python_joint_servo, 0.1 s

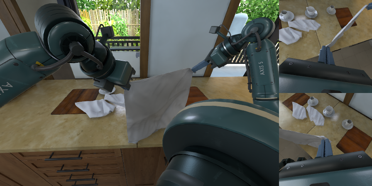R joints -46 57 107 113 -87 107 -21, 218 -580 350, 66 -6 -75, 9 -98 15, 2. L joints 92 -14 -63 92 -108 81 31, 325 -255 355, 19 -64 -75, -96 -29 0, 2. Torso joints 480. Head -47 34. Camera 89 -65 527, 56 -61 -55, -73 -68 0
right.servo_j([-0.800, 0.989, 1.859, 1.966, -1.526, 1.872, -0.361])
right.gripper.move(0.002)
left.servo_j([1.613, -0.236, -1.098, 1.611, -1.888, 1.409, 0.537])
left.gripper.move(0.002)
torso.move(0.480)
head.move(-0.825, 0.587)

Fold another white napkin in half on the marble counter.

right.servo_j([-0.810, 1.017, 1.765, 1.920, -1.547, 1.819, -0.529])
right.gripper.move(0.000)
left.servo_j([1.584, -0.235, -1.133, 1.551, -1.912, 1.371, 0.500])
left.gripper.move(0.000)
